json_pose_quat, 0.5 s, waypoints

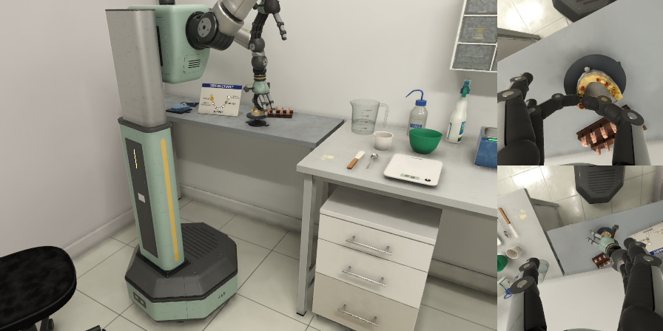R 384 -234 1227, 0 -1 -100, 0 100 -1, 126, tips 0 -75 145, 23 74 147, 0 74 147, -23 74 147. L 474 -113 866, -1 -4 -100, 29 96 -5, 2, tips 0 11 129, 23 -78 145, 0 -9 131, -23 -79 145. Base. Camera -855 -1210 1350, 68 61 -41, 66 -75 -1
{"right": {"position": [0.384, -0.234, 1.227], "rotation": [0.002, 0.000, 1.000, -0.004], "gripper": 0.126, "thumb": [0.000, -0.075, 0.145], "index": [0.023, 0.074, 0.147], "middle": [0.000, 0.074, 0.147], "ring": [-0.023, 0.074, 0.147]}, "left": {"position": [0.474, -0.113, 0.866], "rotation": [0.003, -0.145, -0.989, 0.023], "gripper": 0.002, "thumb": [0.000, 0.011, 0.129], "index": [0.023, -0.078, 0.145], "middle": [0.000, -0.009, 0.131], "ring": [-0.023, -0.079, 0.145]}, "base": [0.000, 0.000, 0.000]}

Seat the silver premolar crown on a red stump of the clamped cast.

{"left": {"position": [0.473, -0.113, 0.865], "rotation": [0.004, -0.145, -0.989, 0.023], "gripper": 0.000, "thumb": [0.000, 0.006, 0.126], "middle": [0.000, 0.000, 0.126]}}
